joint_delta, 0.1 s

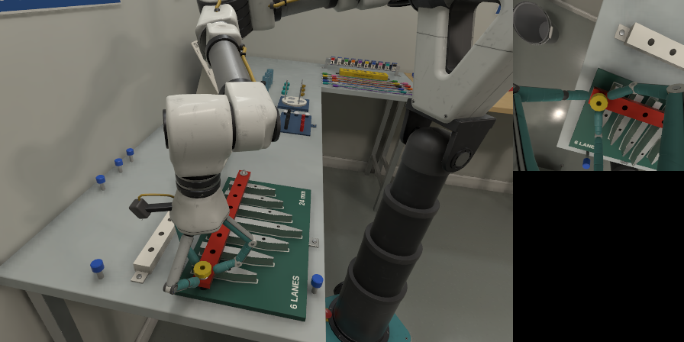R joints 77 14 -103 98 74 -76 -146, 509 68 28, 0 0 -100, -61 -79 0, 34, tips 0 -24 167, 20 12 167, -20 12 167. Torso joints 472. Base. Camera 552 404 473, -30 -79 -54, -95 31 7

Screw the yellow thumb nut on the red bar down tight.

R495502506500497495556491t500504500i496498500m504498500 B500500500
